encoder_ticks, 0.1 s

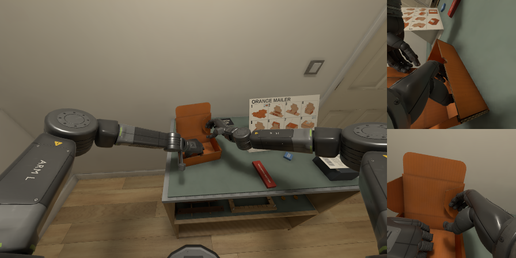R joints 94 37 -118 93 -8 -25 142, 621 -80 936, 34 55 -76, 91 1 41, 43, tips 15 17 124, 21 76 125, 4 76 125, -12 77 121, -28 79 109. L joints 95 17 -125 85 58 -18 16, 550 -2 829, 37 9 -93, -26 96 -2, 44, tips 15 -17 124, 21 -76 125, 4 -76 126, -12 -77 121, -28 -79 109. Torso joints 296. Base. Head 0 38. Camera 96 -1 1396, 76 0 -65, 0 -100 0
3115,2473,703,3101,1959,1769,3658,43,15,17,124,21,76,125,4,76,125,-12,77,121,-28,79,109,3129,2247,624,3016,2705,1844,2228,44,15,-17,124,21,-76,125,4,-76,126,-12,-77,121,-28,-79,109,296,0,0,2048,2047,2481

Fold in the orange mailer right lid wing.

3123,2466,694,3087,1968,1784,3656,45,15,17,124,22,79,126,4,76,125,-12,77,121,-28,79,109,3125,2239,617,3009,2711,1840,2226,47,14,-18,124,23,-83,126,4,-76,126,-13,-76,121,-28,-79,109,296,0,0,2048,2046,2480
